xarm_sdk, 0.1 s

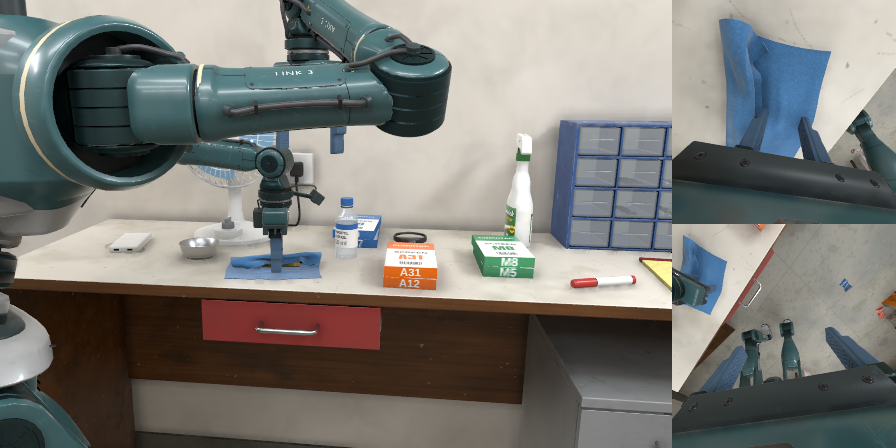R 380 -172 394, 0 0 -100, 0 -100 0, 110. L 506 55 130, 2 2 -100, -69 -72 -3, 43. Base. Camera -247 -827 469, 71 67 -22, 69 -72 1
right.set_servo_cartesian([379.7, -171.7, 394.5, 180.0, 0.0, 0.0])
right.set_gripper_position(850)
left.set_servo_cartesian([505.7, 54.9, 130.1, -178.4, -0.1, -43.8])
left.set_gripper_position(328)
base.move(0.0, 0.0, 0.0)

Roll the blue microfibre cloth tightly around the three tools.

right.set_servo_cartesian([379.7, -171.6, 394.6, 180.0, 0.0, 0.0])
left.set_servo_cartesian([510.6, 60.2, 147.1, -179.4, -0.2, -43.8])
left.set_gripper_position(19)
base.move(0.1, -0.1, 0.0)
